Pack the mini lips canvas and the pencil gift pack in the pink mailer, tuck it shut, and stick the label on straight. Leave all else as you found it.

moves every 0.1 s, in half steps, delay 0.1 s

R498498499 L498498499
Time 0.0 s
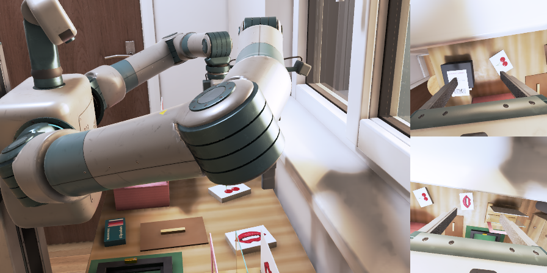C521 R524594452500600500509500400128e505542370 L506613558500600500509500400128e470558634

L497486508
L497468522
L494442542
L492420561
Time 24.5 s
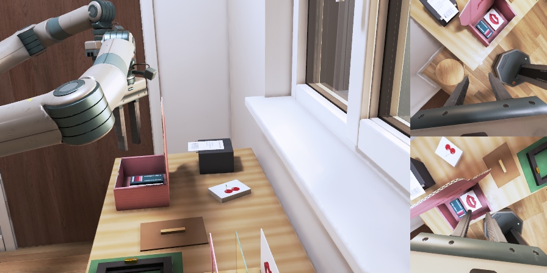C521 R445603521500600502442501419042e440554439 L419590601501598482440486421059e341547646

R553440422499584502500 L645526443489580479500
R570452443499582502497 L644526444490578477489e617528401
R584470469497578500500 L638526445491574475500e612524392
R591484490496572499500 L626522451491568475496e602518387
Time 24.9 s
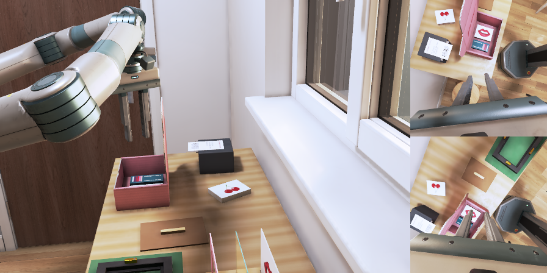C521 R455594508499600502410500457034e437548427 L444595591501597475410490458036e362552632

R582496505497558498500 L601518461493554480500
R563502513497542498500 L574510473495540484500
R534502511 L539504485497522490500
R512500507500510497500 L515500494499510494500
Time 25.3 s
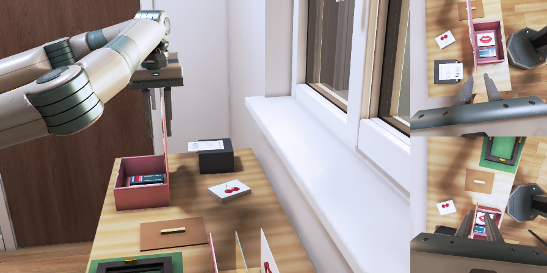C521 R468593509499600500401499489034e437546431 L462598584502595469401498488033e376555614

R500498503
hold
hold
hold
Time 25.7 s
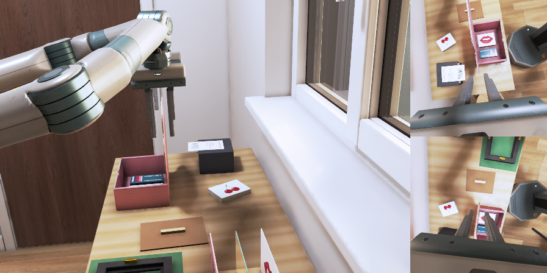C521 R469593509500600500400500491034e437546432 L463598584503595469400500491033e378555612

hold
R498498503 L496496502
R496498505 L495496504
hold
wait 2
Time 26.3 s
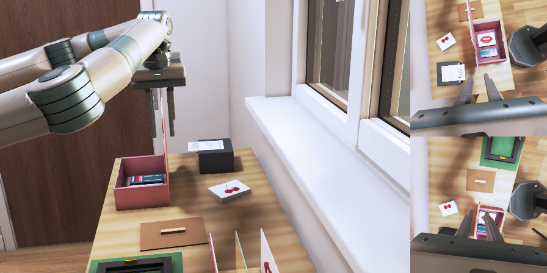C521 R469593510500600500400500491034e438546433 L463598584503595469400500491033e378555612

hold
R497522500 L497530490
R496546502 L497562480
R496564502 L500586474
R499564502 L500582474
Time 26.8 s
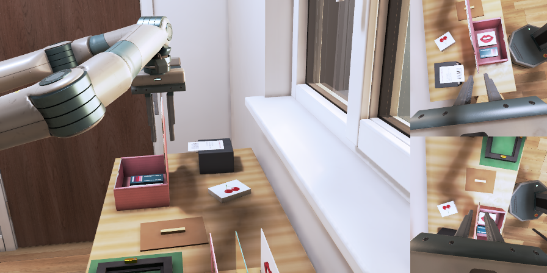C521 R469598510500600500400500491034e438548432 L463604582503595470400500491033e378558613

R497550500 L499564479e503536502
R496536499 L498546483
L497524490
R497506500 L496510495
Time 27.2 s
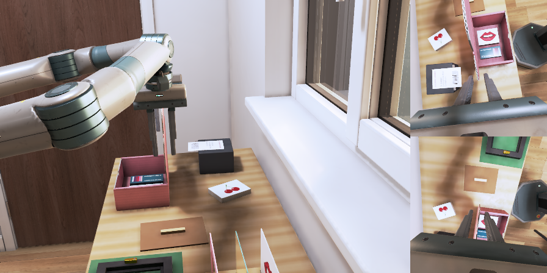C521 R469607510500600500400500491034e439553431 L463616579503595470400500491033e378565615

hold
hold
hold
R497498500500500500466 L497498500500500500468
hold
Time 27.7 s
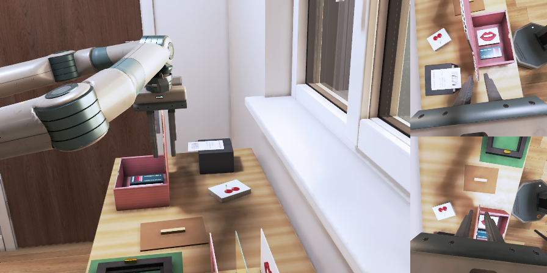C521 R469607510500600500400500491034e439554431 L463616579503595469400500491033e378565615

R497500500
hold
hold
hold
R493498499500516500500 L491498498500484500500
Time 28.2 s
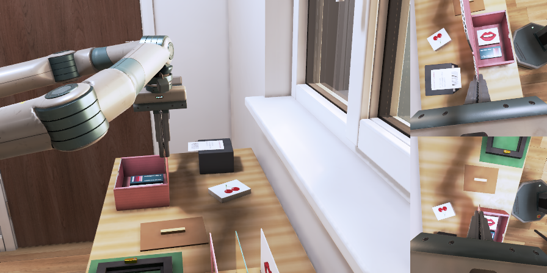C521 R469607510500600500400500491002e439554431 L463616579503595469400500491002e378565615

R488498499500532500500 L482498497500468500500
R484498501500552500500e499490502 L476498494500450500500
R480498503500562500500 L471498492498440499500
R476498504500570497500 L469498488500430497500
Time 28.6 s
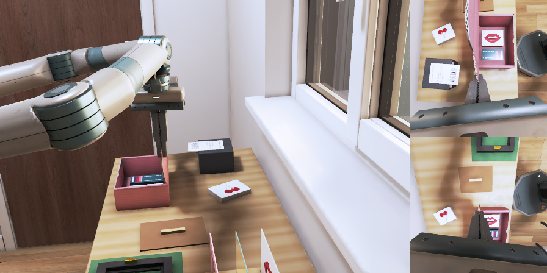C521 R468607510500600500401500511002e439553430 L461616578509595471404500472002e374566620

R475498506500574497500 L467498484499426494500e453488555
R473498509502576494500 L467500480498424493500
R471500511503578492500 L469502478497424490500
R467502513504576488500 L470504474497424485500
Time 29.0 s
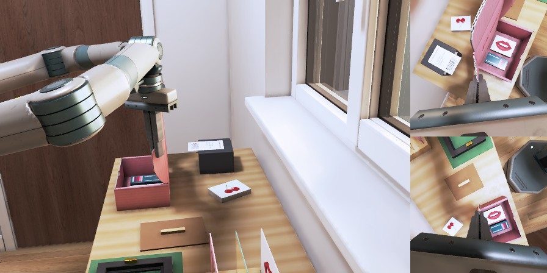C521 R464607511503600501414503551002e438551429 L456617575524594477425503434002e366564630

R465504513508576483500 L471506472495424481500
R465506513511574479500 L472510471493426477500
R463508515514572475500e494480501 L473512469491430473500
R465512516516568472500 L476516472489432469500
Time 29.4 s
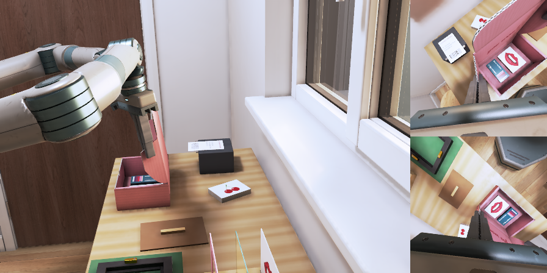C521 R458609513515599502445507583002e437549428 L451618571542590489462507408002e360562636

R465514516518564471500 L478518473488436466500
R466518514520558467500 L481522475487442465500
R469520511521550466500 L484522478487452462500
R472520506520536465500 L488522483489466461500
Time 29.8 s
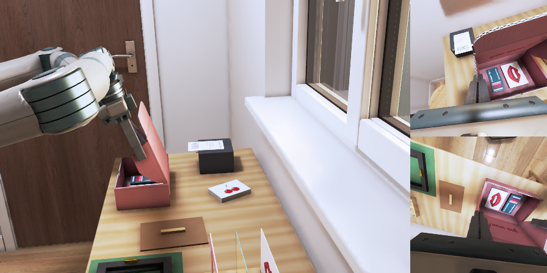C521 R453611516534594503480504598002e437545429 L447621566562579502499504400002e360565637

R475520503514522465500 L490522490494478462500e504556501
R477520500510510467500 L492520494497488468500
R480518500506504472500 L493518499502494471500
R484512501505502481500 L494512501502498481500
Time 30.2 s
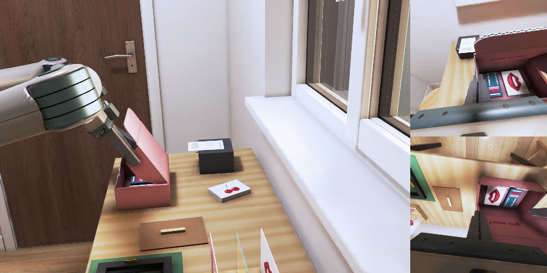C521 R449615516553584505493498600002e437545432 L446625564577564507511498401002e361575637

R490504500502502491520
R494500501500500497500
hold
R498498499 L498500499
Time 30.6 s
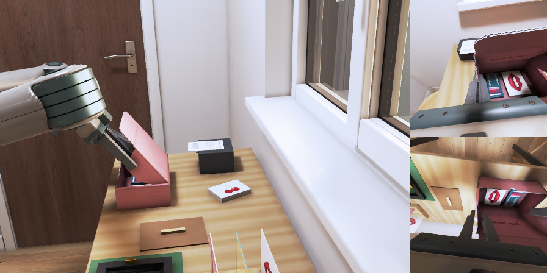C521 R448616517559581505494498600022e438546435 L445626564580559508512498401002e360579637

hold
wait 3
R500498497
hold
hold
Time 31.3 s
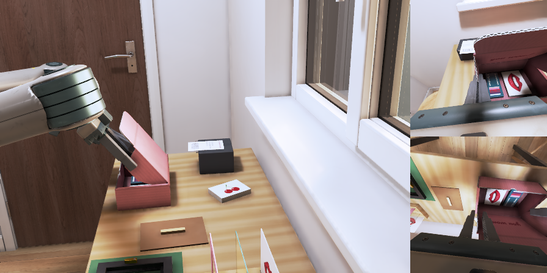C521 R448616516559581505494498600022e438546435 L445626564581559508512498401002e360579637

hold
hold
R481474498
R464448497
R440412496e480438507
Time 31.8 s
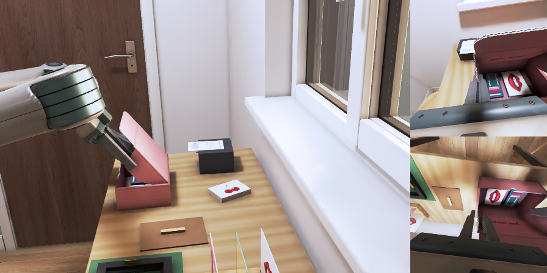C521 R447615516559581505494498600022e438546435 L445626564581559508512498401002e360579637

R428396495496496502503e470420510
R436406498483480512500
R453432502470462522504
R476456504462448529500
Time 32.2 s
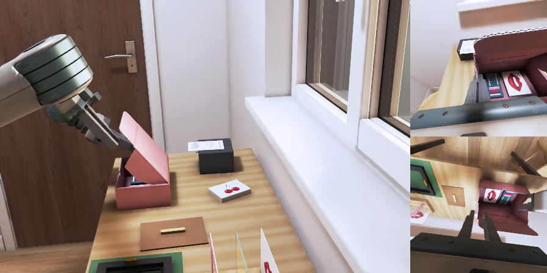C521 R436599515556583505488503599029e433534436 L445626564581559508512498401002e360579637

R491468505461442531503
R501470506466438532500
R507468508468436531504
R513468510473434532500
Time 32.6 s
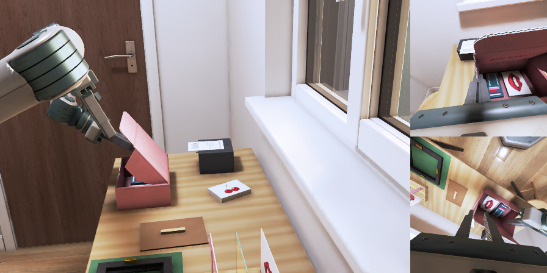C521 R434593517539592501453518587036e432532435 L445626564581559508512498401002e360579637

R519468515477432533503
R526468522481430531500
R531472529486430532504
R536474538490430530500
